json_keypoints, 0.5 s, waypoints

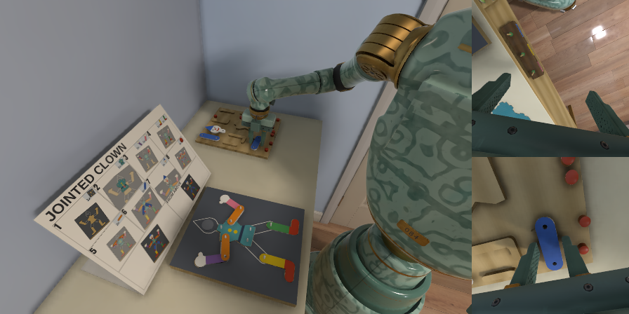R 158 -529 32, 0 0 -100, -60 80 0, 34. L 412 119 178, 0 0 -100, 0 100 0, 110. Base. Camera 596 7 603, -39 -61 -69, -85 53 1
{"right": {"points": [158.1, -528.7, 151.6, 173.7, -550.5, 31.6, 141.4, -507.0, 31.7]}, "left": {"points": [411.8, 119.2, 297.6, 411.7, 184.2, 177.6, 411.7, 54.2, 177.6]}, "base": [0.0, 0.0, 0.000]}

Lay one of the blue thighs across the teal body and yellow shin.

{"right": {"points": [157.8, -529.2, 151.4, 171.0, -548.1, 31.3, 143.4, -510.5, 31.4]}, "left": {"points": [411.8, 119.2, 297.6, 411.8, 184.2, 177.5, 411.8, 54.2, 177.6]}, "base": [0.0, 0.1, 0.000]}
